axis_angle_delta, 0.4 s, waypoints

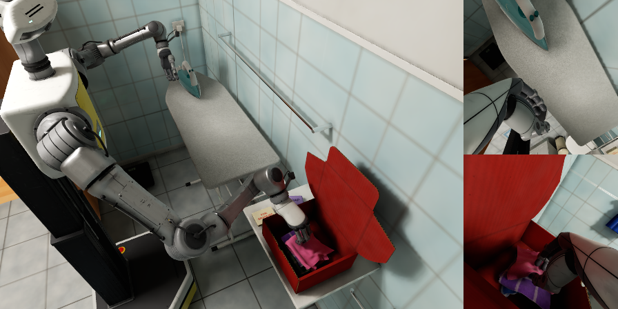R 662 -461 78, 11 -18 -98, 14 -97 20, 17, tips 16 34 134, 25 67 135, 6 67 135, -11 68 131. L 503 484 261, 0 -93 -38, 1 -38 93, 22, tips 15 -31 134, 25 -69 136, 7 -70 135, -11 -70 131. Base. Camera 283 -881 999, 24 67 -70, 92 -39 -6

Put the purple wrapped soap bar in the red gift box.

right position: -0.1 0.4 0.6; rotation: 0.95 0.18 0.25 3.9; gripper: 2.3; thumb: 0.0 -0.3 0.0; index: 0.0 0.3 0.0; middle: 0.0 0.3 0.0; ring: 0.0 0.3 0.0
left position: 0.0 0.0 0.0; rotation: 0.99 -0.03 0.13 0.3; gripper: 2.2; thumb: 0.0 0.0 0.0
base: -0.1 -0.1 0.0
